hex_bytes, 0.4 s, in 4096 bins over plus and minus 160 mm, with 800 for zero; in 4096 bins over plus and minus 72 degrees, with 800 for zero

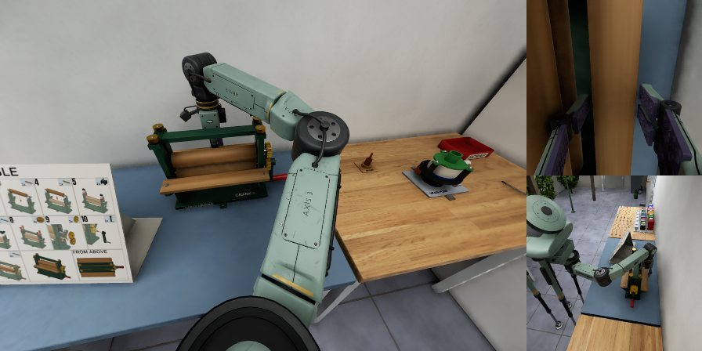R -163 370 538, -1 100 0, -19 0 98, 57. Base. Camera 514, 0 68 73, 100 0 0

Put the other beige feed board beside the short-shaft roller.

80483172680080080085A800800800
